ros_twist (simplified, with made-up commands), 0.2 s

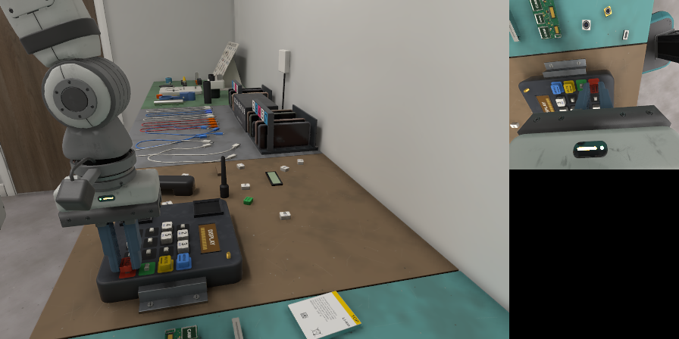R 362 -116 54, 1 0 -100, -97 24 -1, 15. Base. Camera 370 -506 339, 39 83 -40, 90 -43 0

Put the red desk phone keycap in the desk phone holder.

twist: {linear: {x: -0.001, y: 0.000, z: -0.004}, angular: {x: -0.01, y: 0.00, z: 0.04}}
gripper: {position: 0.025}
cmd_vel: {linear: {x: 0.000, y: 0.000}, angular: {z: 0.00}}
